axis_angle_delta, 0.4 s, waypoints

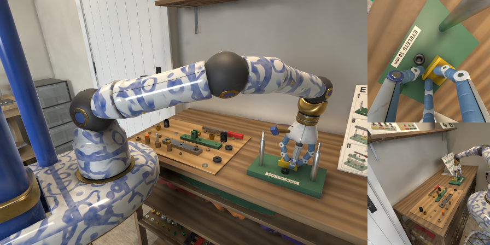R 560 -306 49, -3 13 -99, 94 33 1, 23, tips 0 -19 147, 17 10 146, -17 10 146. Base. Camera -104 -559 464, 59 72 -38, 76 -65 -6

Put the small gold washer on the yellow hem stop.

position: 0.0 0.0 0.0; gripper: 2.2; thumb: 0.0 0.0 0.0; index: 0.0 0.0 0.1; middle: 0.0 0.0 0.1
base: 0.0 0.0 0.0
